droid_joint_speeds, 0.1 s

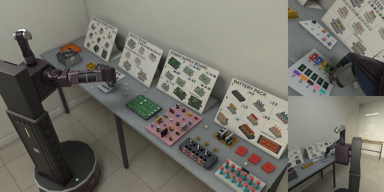R joints 99 67 -123 124 46 -66 93, 439 -264 42, -11 5 -99, 92 -36 -12, 11, tips 12 22 105, 12 56 105, 6 37 62, -9 34 55, -18 33 50. Torso joints 595. Base. Camera -810 -1262 1210, 67 39 -64, 46 -89 -6

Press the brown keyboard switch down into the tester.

[-0.03, -0.02, 0.00, -0.02, -0.02, 0.02, 0.01, 0.86, 0.000, 0.000, 0.000, 0.000, 0.000, 0.000, 0.000, 0.000, 0.000, 0.000, 0.000, 0.000, 0.000, 0.000, 0.000, -0.001, 0.000, 0.000, 0.00]
